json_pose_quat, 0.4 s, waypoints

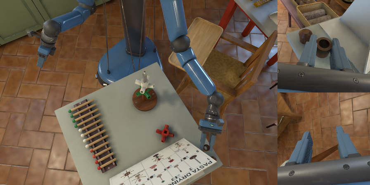R 454 -338 879, 47 -40 -79, -88 -23 -41, 48. L 665 581 849, 92 6 -38, 7 -100 0, 29. Base. Camera 870 344 1859, -36 -12 -93, -27 96 -3
{"right": {"position": [0.454, -0.338, 0.879], "rotation": [0.002, -0.714, 0.619, -0.326], "gripper": 0.048}, "left": {"position": [0.665, 0.581, 0.849], "rotation": [0.016, -0.831, -0.028, -0.555], "gripper": 0.029}, "base": [0.000, 0.000, 0.000]}

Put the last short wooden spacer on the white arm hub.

{"right": {"rotation": [0.003, -0.714, 0.619, -0.326]}, "left": {"position": [0.606, 0.501, 0.957], "rotation": [-0.042, -0.850, 0.074, -0.519], "gripper": 0.025}}
